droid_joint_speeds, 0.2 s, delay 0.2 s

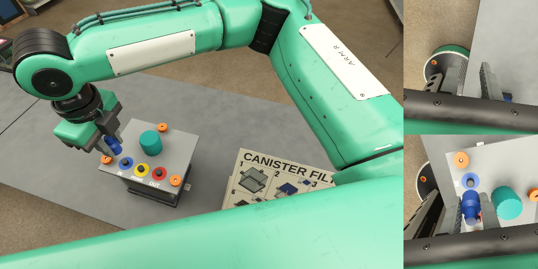R joints 97 -2 -86 106 97 -92 47, 375 143 271, 0 -1 -100, 88 -48 0, 26. L joints 112 92 -94 119 -82 107 -90, 401 504 317, -1 0 -100, 88 -48 -1, 28. Torso joints 657. Base. Camera 124 -10 636, 55 -11 -83, -19 -98 0

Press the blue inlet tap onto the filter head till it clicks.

[-0.12, 0.00, -0.14, 0.03, -0.15, 0.10, 0.01, 0.87, 0.00, 0.00, 0.00, 0.00, 0.00, 0.00, 0.00, 0.74, 0.000, 0.000, 0.000, 0.00]
